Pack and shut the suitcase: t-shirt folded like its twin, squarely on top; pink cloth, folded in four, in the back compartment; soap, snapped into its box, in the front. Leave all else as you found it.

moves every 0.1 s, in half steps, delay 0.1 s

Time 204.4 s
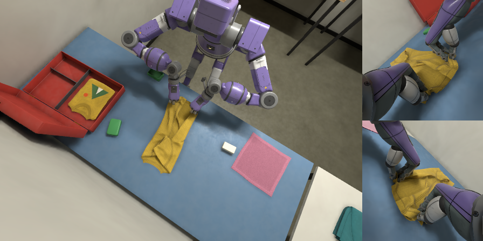C570 R511770377500600500501500400000t515536625i521551626m503552626r487547622e446719443 L540770364501600500576499566002t515465625i520448626m505448625r487453622e632723360

R496466491507504497500 L496466491508496498500i499521490
R494458487507504497500 L495458489507494497500
R493456485510506498500 L493456485509494496500
R493458485508504498500 L493458485507494497500
R492458484507504497500 L492458484507496497500
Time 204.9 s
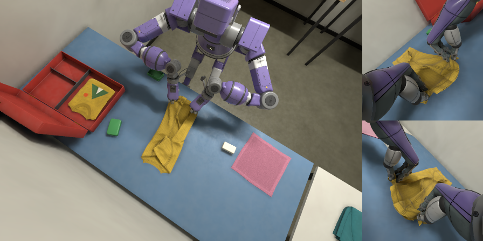C570 R509761375503600507497507400000t515536625i521551626m503552626r487547622e446715439 L539761361503600507573493568002t515464624i521449626m505447625r487453622e630719357

R492460482505504497500 L492458484505496497500
R491460480505504497500e498470481 L491460480505498497500
R491460480505502497500 L490460478505498497500e484472485
R489460476505502497500 L489462476505498496500
R489464476 L489464476503498497500
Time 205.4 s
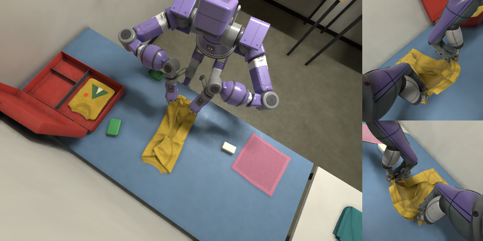C570 R507751370506599512495512401000t515537625i521551626m503552626r487547622e445708435 L537751357505599512570488570002t515464625i521449626m505447625r487453622e626714354

R489468476504502500500 L490468478504498498500
R492474482 L491474480
R496482486502502499500 L493482485
R497492493
hold
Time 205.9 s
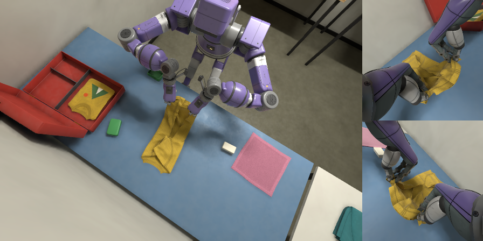C570 R505744366507599514493515401000t515537625i521551626m503552626r487547622e446704431 L535744352506599514569486570002t515464625i521449626m505447625r487453622e623710351

L500500500
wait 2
R495494494502500499500 L497494493502498499500
R491486486502502499500 L495486485504498498500
R486478475504504498500 L492478473505496496500
R486472469506504499500 L491472467505496496500
